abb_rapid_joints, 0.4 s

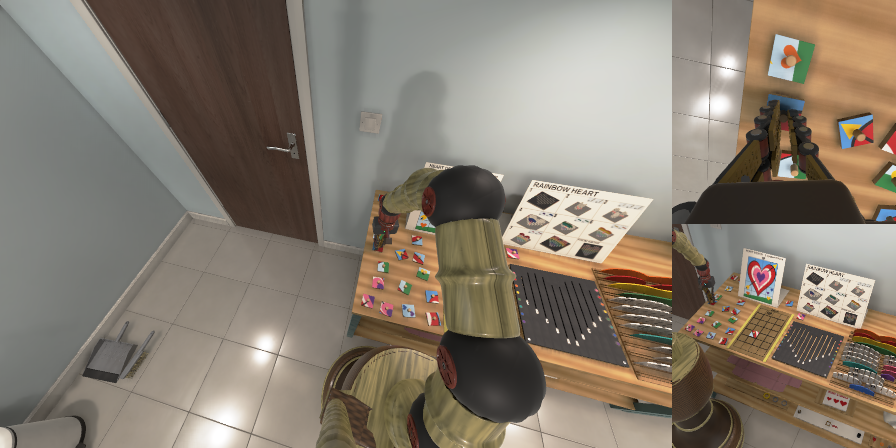R joints -22 26 33 88 0 33 0, 561 218 28, -1 0 -100, 38 -92 0, 9. Torso joints 254. Base. Camera 46 222 901, 52 20 -83, 36 -93 0
MoveAbsJ [-22.2,25.6,33.4,88.1,0.1,32.8,-0.3], vmax, fine, tool0;
g_MoveTo 8.6;
Set_torso [254.3];
Set_base [0.0,0.0,0.0];

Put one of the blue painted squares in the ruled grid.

MoveAbsJ [-15.1,21.4,32.6,90.7,0.2,35.3,-7.4], vmax, fine, tool0;
g_MoveTo 0.0;
Set_base [0.0,0.1,0.0];
